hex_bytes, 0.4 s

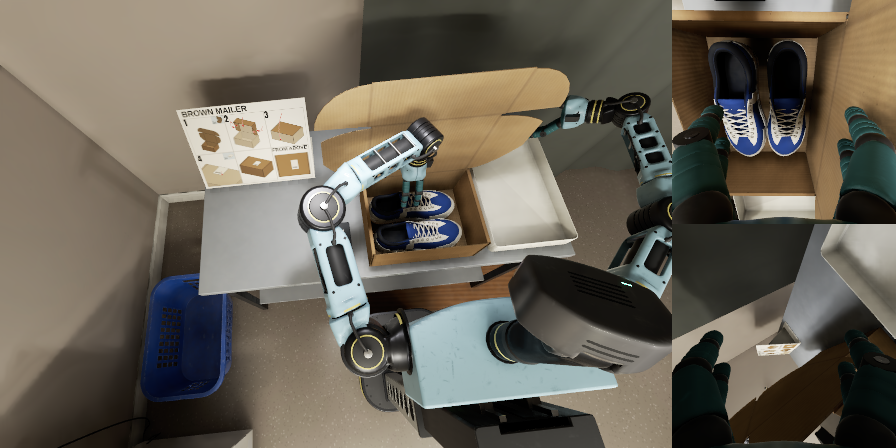R 557 758 647, -77 48 41, 22 81 -54, 112, tips 19 -66 131, 19 66 131, -19 66 131, -19 -66 131. L 185 825 453, 0 100 0, -10 0 100, 112, tips 19 66 131, 19 -66 132, -19 -66 132, -19 66 131. Base. Camera 1060, -3 93 37, 100 3 0

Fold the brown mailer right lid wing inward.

80B7F481480080080000080080080080080080080080080080080080080C81580F800800800000800800800800800800800800800800800800800800800
